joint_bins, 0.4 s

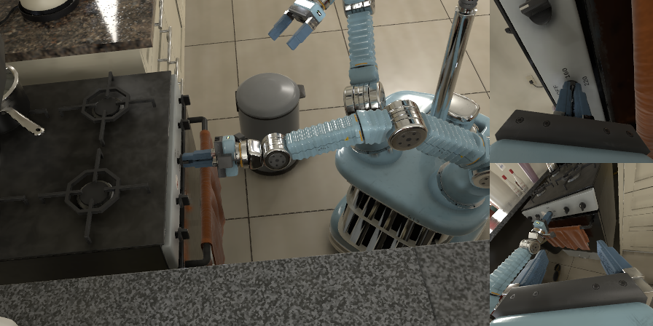R joints -30 -59 2 119 -48 70 -137, 239 -377 884, 88 -16 -44, -31 -90 -30, 94. L joints -51 60 -14 57 -14 -13 71, 658 -348 785, 70 -71 0, 36 36 -86, 8. Torso joints 170. Camera 1177 422 1832, -44 -47 -76, -66 74 -8

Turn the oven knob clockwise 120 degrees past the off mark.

128 128 128 128 128 128 128 255 129 125 131 133 126 125 128 119 128
